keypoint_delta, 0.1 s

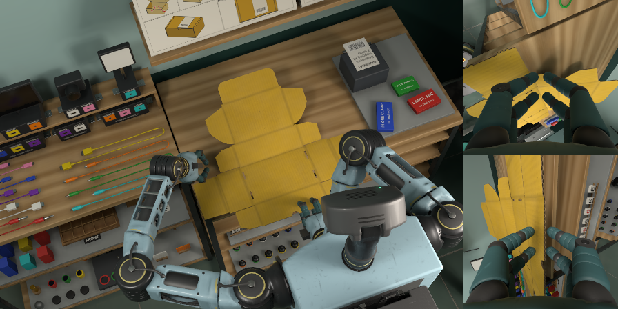R 96 1680 702, -25 48 84, 14 88 -46, 18, tips 19 -17 131, 19 17 131, -19 17 131, -19 -17 131. L -216 1588 803, 29 85 43, -7 -43 90, 6, tips 19 11 131, 19 -11 131, -19 -11 131, -19 10 131. Base. Camera 2504, -7 88 47, 100 8 0

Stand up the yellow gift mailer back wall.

R500500501499497502500504497t500501500i500500500m500500500r500500500 L475524521517477521511480533t500500500i500500501m500500500r500500500 B500500500
